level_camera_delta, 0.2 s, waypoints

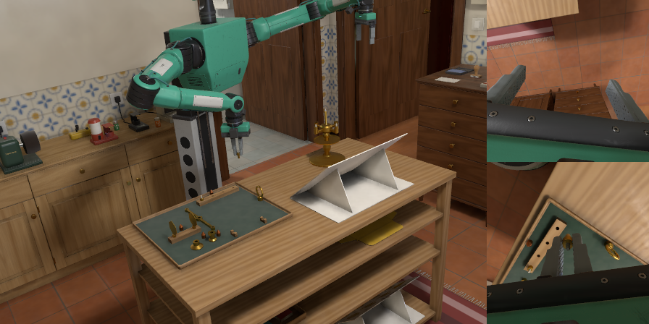R -96 735 1798, 1 100 0, 98 -1 -18, 14. L 522 418 2247, 0 100 1, -28 -1 96, 110. Base. Camera 902, -4 40 92, 99 10 0

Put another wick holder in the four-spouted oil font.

R552482539500500499486 L500500500500500500500 B500500500
